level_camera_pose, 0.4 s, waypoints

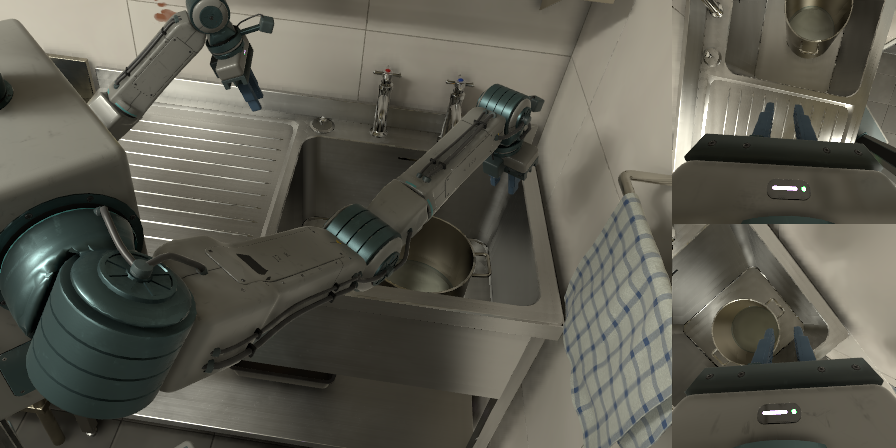R 378 710 875, 31 92 23, 73 -8 -68, 28. L -115 663 1042, 38 92 8, 0 9 -100, 28. Camera 1197, 5 69 72, 100 -7 0
R594677469531592523573492432028 L471666510538592508500509400028

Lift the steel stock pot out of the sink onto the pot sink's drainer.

L491676510533594498539484409028
